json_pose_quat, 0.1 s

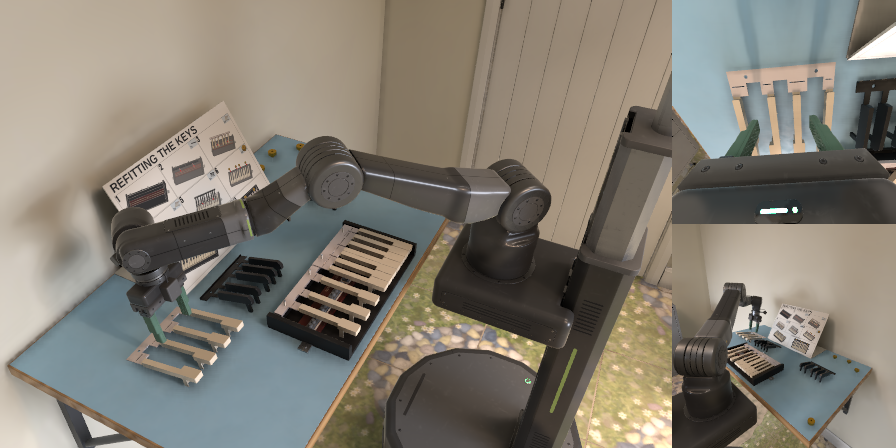R 590 503 64, -20 0 -98, 1 -100 0, 72. Base. Camera -75 1109 1004, 35 -70 -63, -89 -45 1
{"arm": {"position": [0.590, 0.503, 0.064], "rotation": [0.000, 0.995, 0.007, -0.101], "gripper": 0.072}, "base": [0.000, 0.000, 0.000]}

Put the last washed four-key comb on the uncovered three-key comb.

{"arm": {"position": [0.588, 0.501, 0.055]}}
